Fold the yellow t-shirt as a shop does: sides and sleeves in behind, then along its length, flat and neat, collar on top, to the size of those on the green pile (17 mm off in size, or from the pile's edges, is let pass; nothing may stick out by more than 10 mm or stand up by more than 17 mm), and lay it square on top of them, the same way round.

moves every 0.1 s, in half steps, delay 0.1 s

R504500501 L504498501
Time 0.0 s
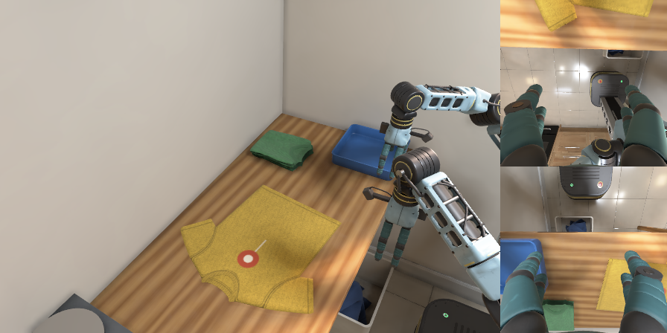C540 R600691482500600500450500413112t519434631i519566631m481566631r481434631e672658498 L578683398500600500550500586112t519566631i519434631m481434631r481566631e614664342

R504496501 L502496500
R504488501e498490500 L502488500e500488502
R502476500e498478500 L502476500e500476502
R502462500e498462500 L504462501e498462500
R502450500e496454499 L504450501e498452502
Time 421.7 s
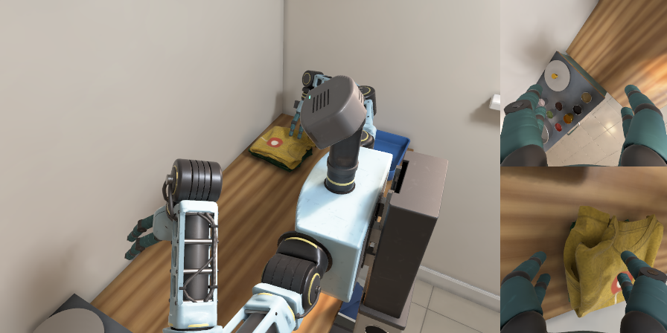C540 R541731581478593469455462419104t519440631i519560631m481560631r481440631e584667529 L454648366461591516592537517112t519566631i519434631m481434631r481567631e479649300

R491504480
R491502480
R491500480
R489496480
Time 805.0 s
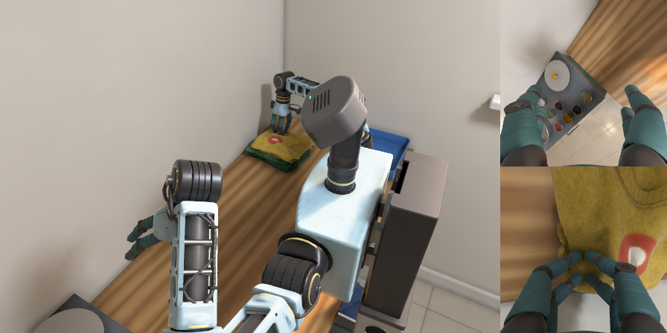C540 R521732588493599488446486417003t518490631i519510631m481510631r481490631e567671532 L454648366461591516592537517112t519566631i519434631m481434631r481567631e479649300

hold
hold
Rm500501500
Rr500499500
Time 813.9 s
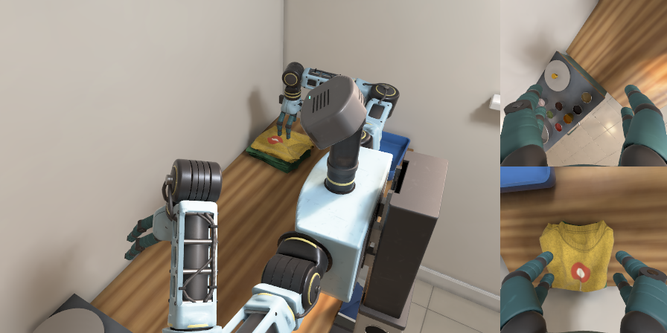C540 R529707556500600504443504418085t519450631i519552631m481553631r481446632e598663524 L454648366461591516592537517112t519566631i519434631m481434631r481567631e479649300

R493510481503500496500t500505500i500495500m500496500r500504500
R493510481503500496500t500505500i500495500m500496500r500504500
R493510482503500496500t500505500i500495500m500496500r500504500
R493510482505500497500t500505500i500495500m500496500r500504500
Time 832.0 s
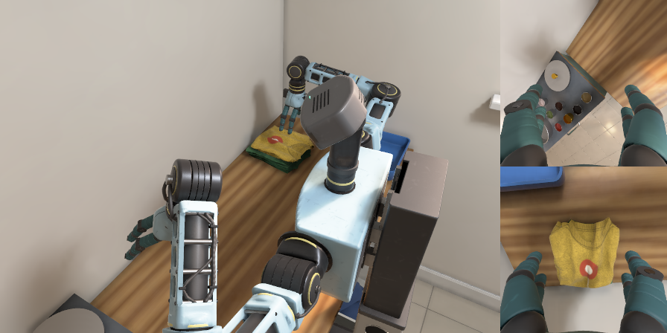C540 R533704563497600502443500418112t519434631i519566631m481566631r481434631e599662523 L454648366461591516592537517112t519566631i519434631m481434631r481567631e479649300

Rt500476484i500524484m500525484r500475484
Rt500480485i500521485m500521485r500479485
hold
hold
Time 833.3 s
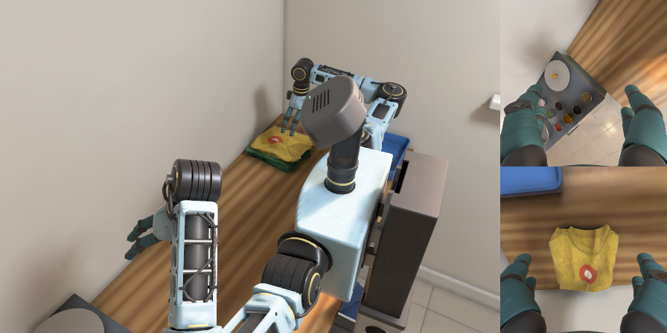C540 R536705560497600502443500418112t519423624i519578624m481579623r481422624e604661520 L454648366461591516592537517112t519566631i519434631m481434631r481567631e479649300

R531516473t500519508i500474509m500474509r500526509e535502474
R533516474497500504500t500496499i500506498m500505498r500494498e534498472
R533518474495502503500e534502472
R531522473e529498473
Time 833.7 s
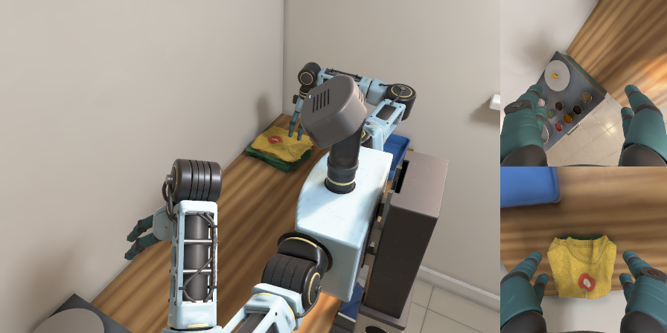C540 R541708555495600501442498419110t519435630i519562631m481562631r481438631e610660516 L454648366461591516592537517112t519566631i519434631m481434631r481567631e479649300

R529522475495502503500
R529526477m500503499
R526528478497502504500
R524528482
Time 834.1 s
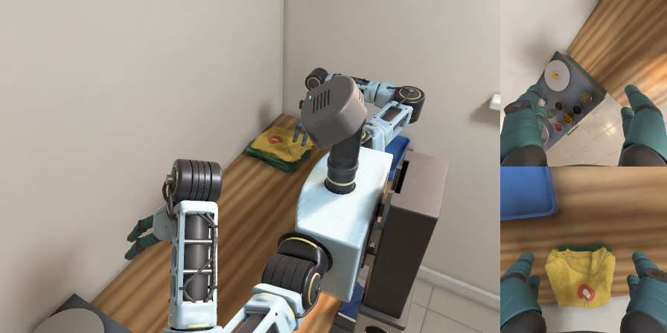C540 R546712551493600499441495419112t519425626i519574627m481574626r481426627e615660511 L454648366461591516592537517112t519566631i519434631m481434631r481567631e479649300

R521530486498502502500
R519534487
R518538489
R516540491
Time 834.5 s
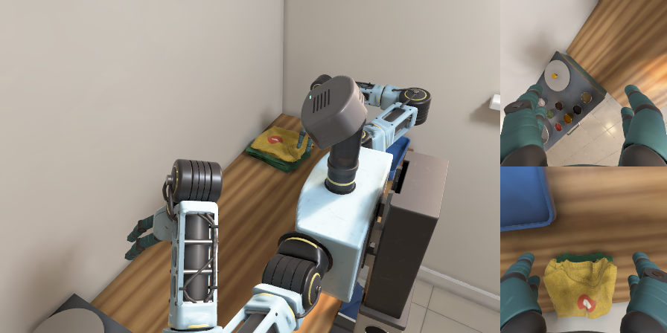C540 R550718548492600498440493420112t519425626i519574626m481575626r481426626e618659507 L454648366461591516592537517112t519566631i519434631m481434631r481567631e479649300

R514542492
R512544492
R509544494
R507540495
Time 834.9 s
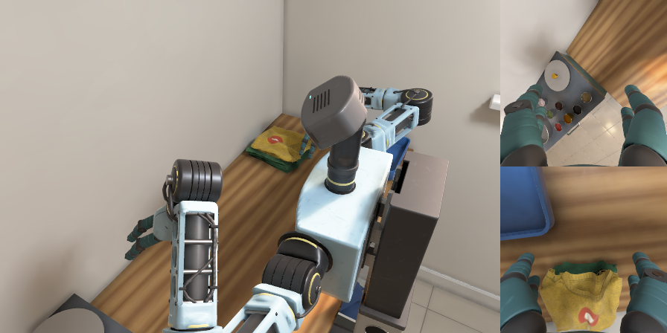C540 R552725547492600498440493420112t519425626i519574626m481575626r481426626e619659506 L454648366461591516592537517112t519566631i519434631m481434631r481567631e479649300

R505536497
R502532498
R500530500
R500526500
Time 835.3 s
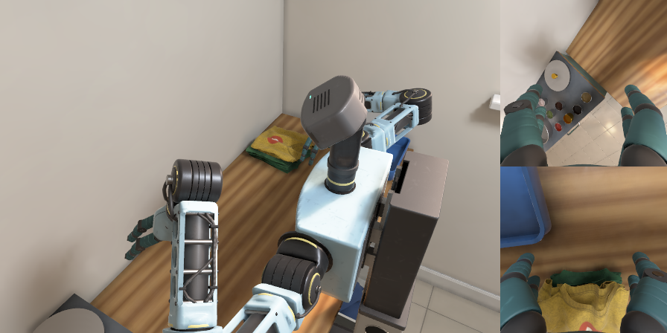C540 R553732547492600497440493420112t519425626i519574626m481575626r481426626e619659506 L454648366461591516592537517112t519566631i519434631m481434631r481567631e479649300

R498524500
R498520500
R496518501
R498512502
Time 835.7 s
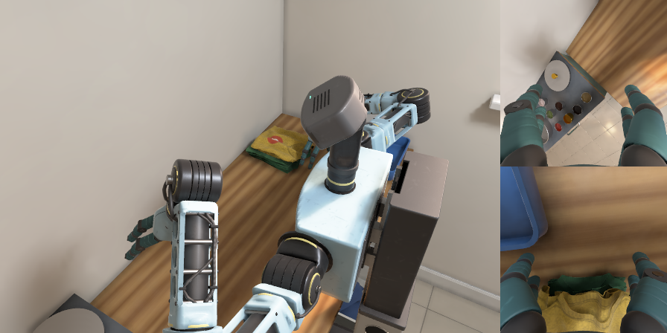C540 R553736547492600498440493420112t519425626i519574626m481575626r481426626e618659507 L454648366461591516592537517112t519566631i519434631m481434631r481567631e479649300

R498506502
R500502500
hold
hold
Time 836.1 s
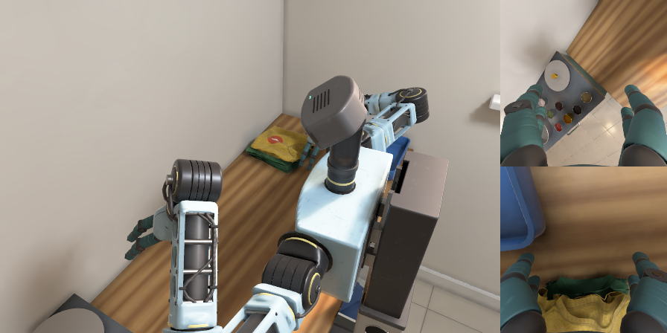C540 R552738547492600498440493420112t519425626i519574626m481575626r481426626e617659508 L454648366461591516592537517112t519566631i519434631m481434631r481567631e479649300

hold
R498498500
R496498501
R493498503
R493498503
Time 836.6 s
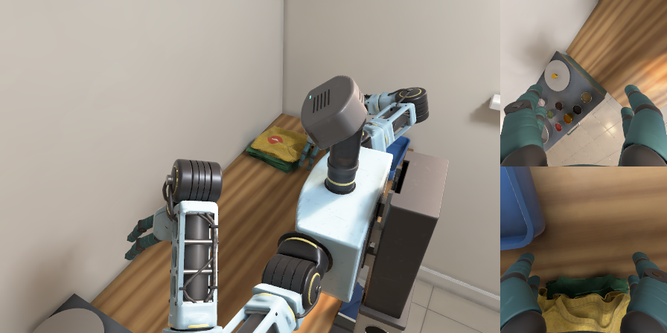C540 R552738547492600498440493420112t519425626i519574626m481575626r481426626e617659508 L454648366461591516592537517112t519566631i519434631m481434631r481567631e479649300

R491498504500502502500
R491498504
R491498504
R491498504502502500500
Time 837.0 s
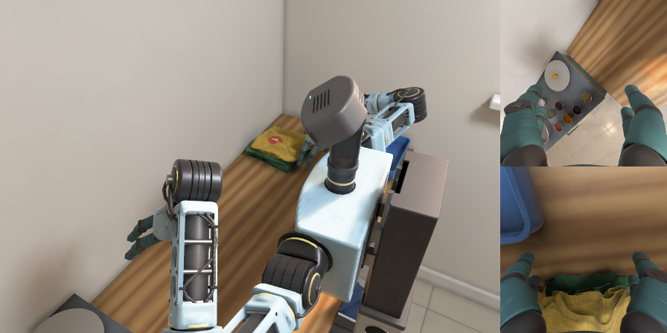C540 R550738548491600497440493421112t519425626i519574626m481575626r481426626e616659510 L454648366461591516592537517112t519566631i519434631m481434631r481567631e479649300

R491498504
R489500504500502500500
R491500504500502500500
R491498504
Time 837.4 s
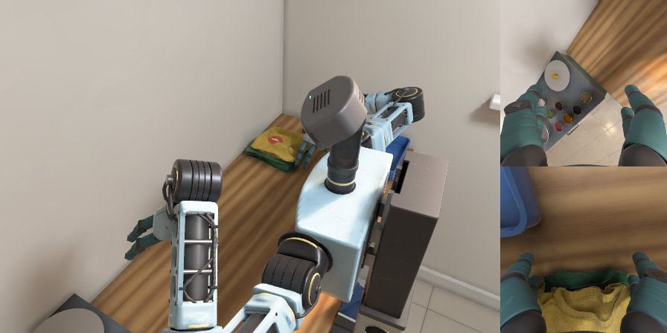C540 R548737549491600498439493421112t519425626i519574626m481575626r481426626e615660511 L454648366461591516592537517112t519566631i519434631m481434631r481567631e479649300

R491498504
R491498504500502500500
hold
hold
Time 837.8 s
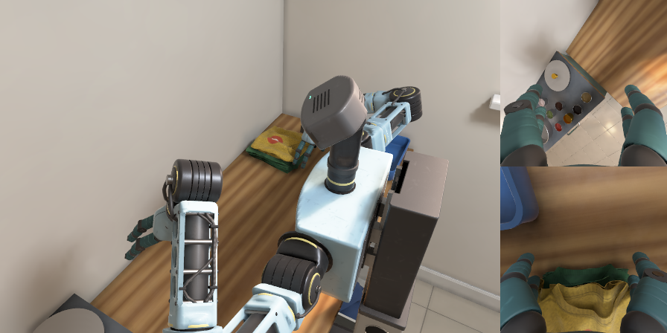C540 R547737550491600498438493422112t519425626i519574626m481575626r481426626e613660512 L454648366461591516592537517112t519566631i519434631m481434631r481567631e479649300

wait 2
R500498500
R498498502
R495498503
R493498503
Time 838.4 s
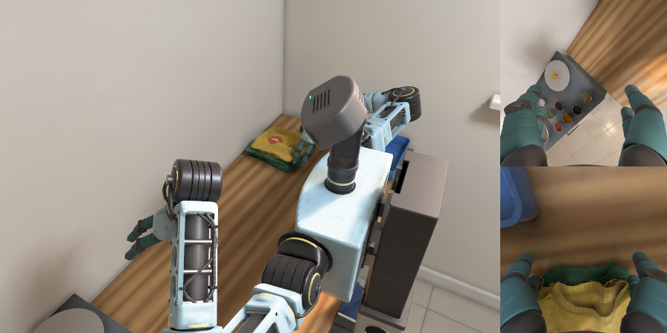C540 R546737551491600498438493422112t519425626i519574626m481575626r481426626e613660513 L454648366461591516592537517112t519566631i519434631m481434631r481567631e479649300

R493498503e497506504
R493498503e497508504
R495498503
R498498502
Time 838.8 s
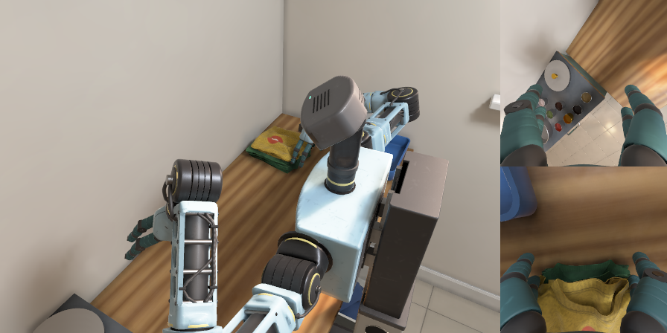C540 R545737551491600498438493422112t519425626i519574626m481575626r481426626e612661513 L454648366461591516592537517112t519566631i519434631m481434631r481567631e479649300

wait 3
R500498500
R498498502
R495498503
R493498503
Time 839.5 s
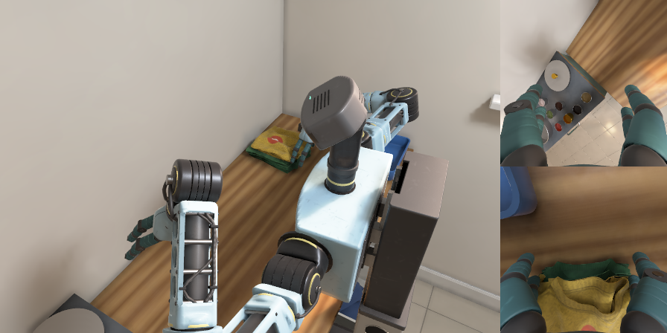C540 R545737552491600498438493422112t519425626i519574626m481575626r481426626e612661514 L454648366461591516592537517112t519566631i519434631m481434631r481567631e479649300

R495498503
R496498501
hold
R498498500
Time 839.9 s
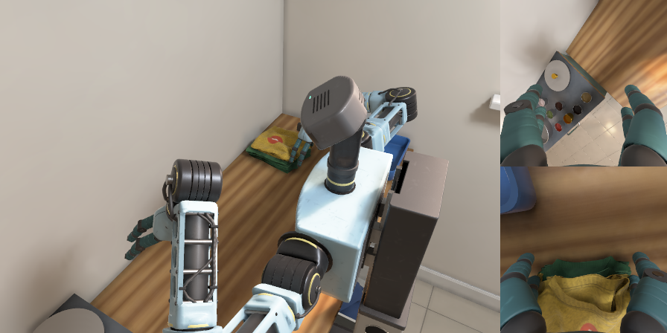C540 R544737552491600498438493422112t519425626i519574626m481575626r481426626e611662515 L454648366461591516592537517112t519566631i519434631m481434631r481567631e479649300

hold
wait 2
R505500497
R507500493
R514502490
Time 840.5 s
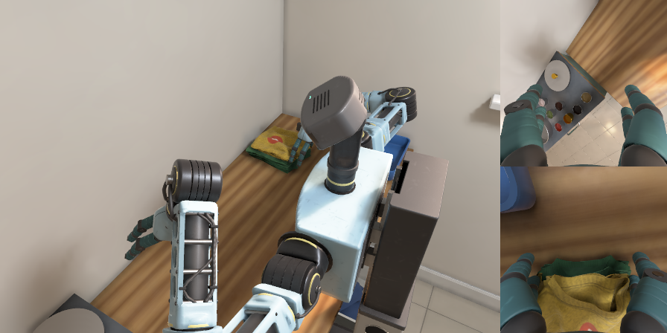C540 R544737552491600498438493422112t519425626i519574626m481575626r481426626e611662515 L454648366461591516592537517112t519566631i519434631m481434631r481567631e479649300

R516502489
R523502488
R523500484
R525500484
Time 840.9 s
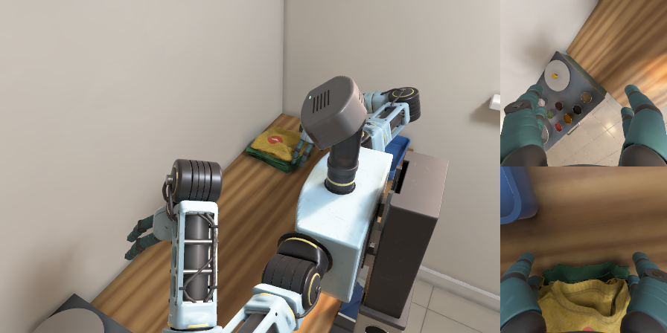C540 R546737551491600498438493422112t519425626i519574626m481575626r481426626e613661513 L454648366461591516592537517112t519566631i519434631m481434631r481567631e479649300

R525498484
R521498487
R516496489
hold
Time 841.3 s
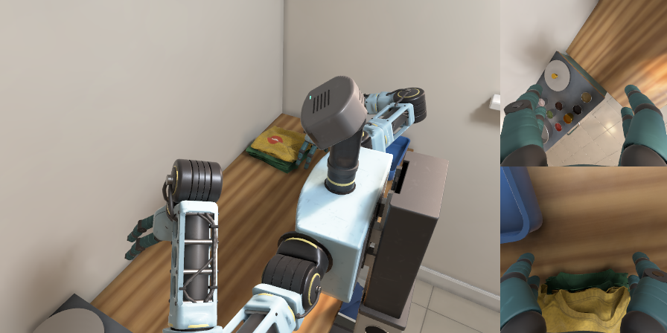C540 R550737548491600498438493422112t519425626i519574626m481575626r481426626e616660510 L454648366461591516592537517112t519566631i519434631m481434631r481567631e479649300

hold
hold
hold
R502490500
R502480498
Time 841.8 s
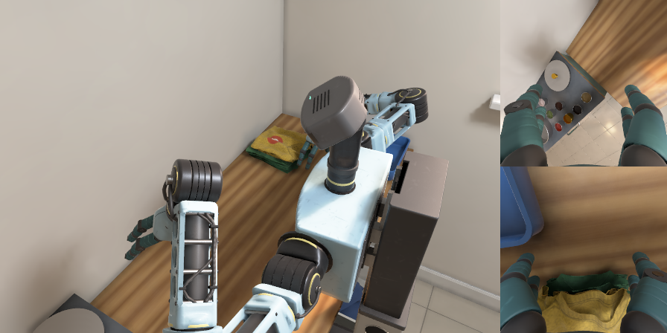C540 R551737548491600498438493422112t519425626i519574626m481575626r481426626e617659509 L454648366461591516592537517112t519566631i519434631m481434631r481567631e479649300

R502472498
R500470498
R500470500
R500472500t500507504i500494504m500494504r500506504e505504495
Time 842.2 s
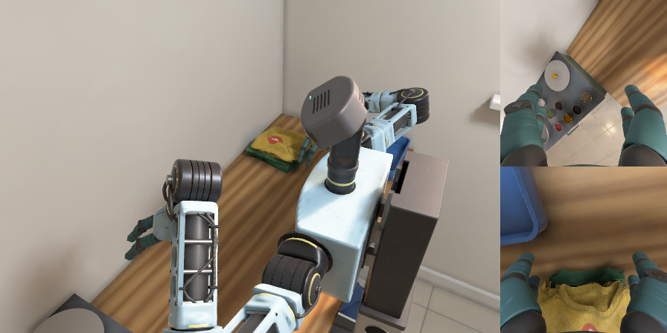C540 R551732548491600498438493422112t519425626i519574626m481575626r481426626e617659508 L454648366461591516592537517112t519566631i519434631m481434631r481567631e479649300

R500472500t500513505i500488505m500488505r500512505e505504495
R500472498i500487504m500488504r500513504e505502495
R500470498t500510502i500488502m500488502r500512502e505500495
R500472498t500513501i500486501m500487501r500514501e502502498
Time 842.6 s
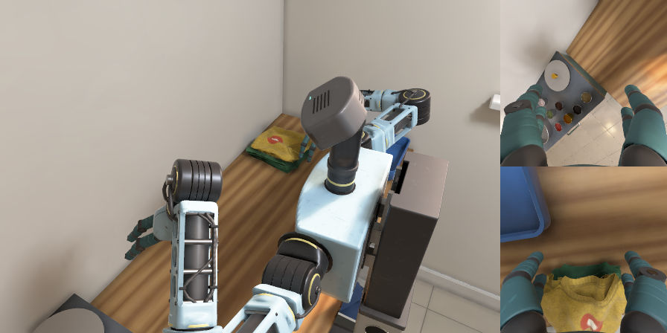C540 R551728548491600498438493422110t519437631i519564631m481564630r481436631e618659507 L454648366461591516592537517112t519566631i519434631m481434631r481567631e479649300

R500474500t500512500i500488500m500487500r500513500
R500476502500500498500t500511500i500488500m500487500r500512500
R495476507t500511500i500489500m500488500r500512500
R492474513500498498500t500511500i500488500m500487500r500512500
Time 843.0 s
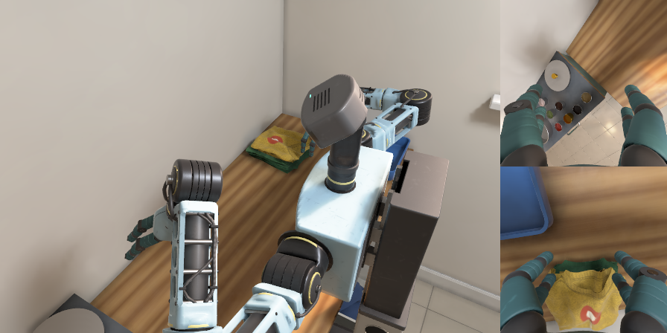C540 R551723548492600498438493422083t519451631i519550631m481550631r481451631e618659507 L454648366461591516591537517112t519566631i519434631m481434631r481567631e479649300

R487474518t500511500i500488500m500488500r500512500
R484474523500498498500t500511500i500488500m500488500r500512500
R481476527t500511500i500488500m500488500r500512500
R478476531500498498500t500512500i500488500m500488500r500512500
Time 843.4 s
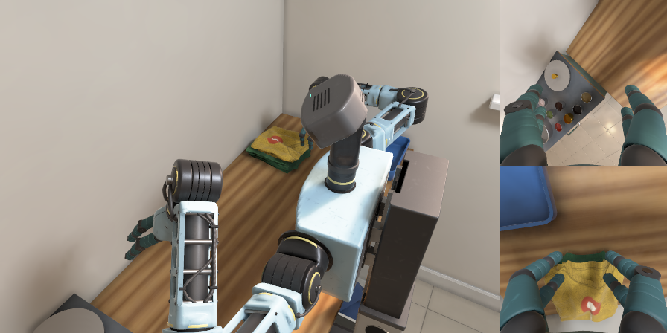C540 R549719551493600498439494421056t519464631i519536631m481536631r481464631e616660509 L454648366461591516592537517112t519566631i519434631m481434631r481567631e479649300

R475480534t500512500i500488500m500488500r500512500
R473482536t500513500i500488500m500488500r500512500
R473486536502498498500t500513500i500487500m500488500r500513500
R473490536t500513500i500487500m500488500r500513500
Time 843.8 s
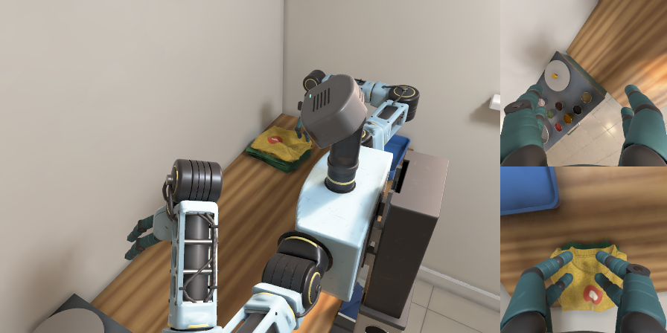C540 R544716557494600498439494421027t519479632i519523631m481523631r481478631e611660514 L454648366461591516592537517112t519566631i519434631m481434631r481567631e479649300

R473494536500498498500t500506500i500489500m500489500r500508500
R473496538t500505500i500494500m500495500r500506500
R470498539500498498500t500502499i500498499r500502499
R468500541t500506497i500493497m500494497r500508497
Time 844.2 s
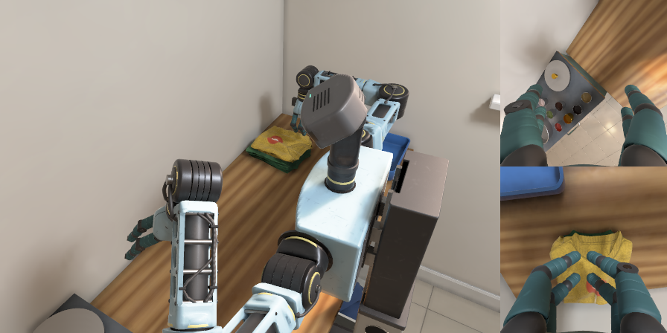C540 R540715564495600497440495420007t519489632i519512631m481512631r481488631e605661520 L454648366461591516592537517112t519566631i519434631m481434631r481567631e479649300

R466502543t500501500i500498500m500498500r500502500
R464502544500498500500
R463502546t500498501
R463504546500498498500
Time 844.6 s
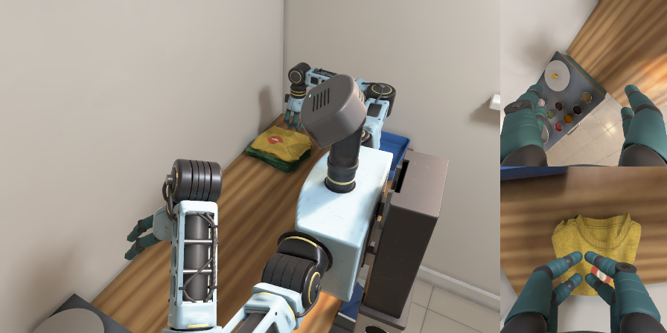C540 R533715572495600497441495419002t519491631i519509631m481510631r481490631e597663525 L454648366461591516592537517112t519566631i519434631m481434631r481567631e479649300

R464504544
R466504541500498498500
R469504537
R470504533
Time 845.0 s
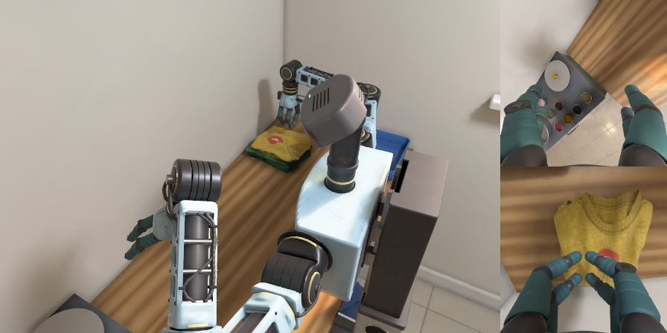C540 R527716579497600496442495419003t519490631i519510631m481510631r481490631e586665529 L454648366461591516592537517112t519566631i519434631m481434631r481567631e479649300

R474504530
R477504524502498500500
R480506519
R483510517
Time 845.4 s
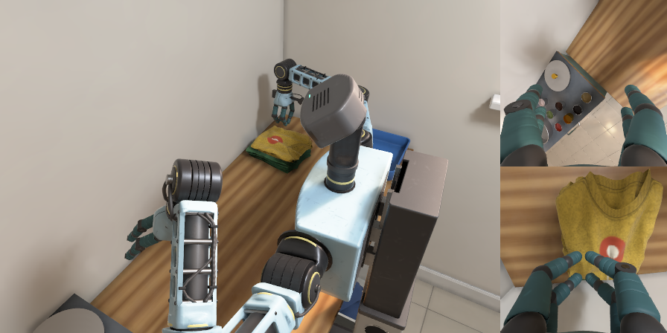C540 R523717585497600496442495418003t519490631i519510631m481510631r481490631e577667531 L454648366461591516592537517112t519566631i519434631m481434631r481567631e479649300

R485512516
R485514514
R488516512
R488516510
